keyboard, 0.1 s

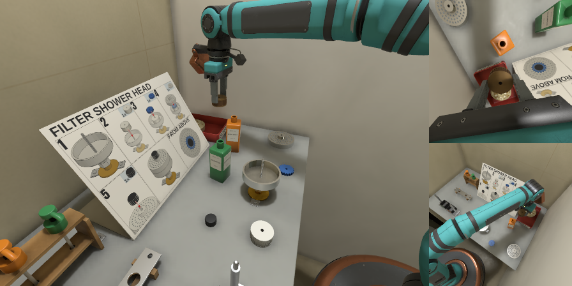R 13 272 697, 0 100 -1, -49 0 -87, 51. Camera 458, -1 56 83, 100 1 0

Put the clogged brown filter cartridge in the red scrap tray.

> a6 f18 w14 q4 x6
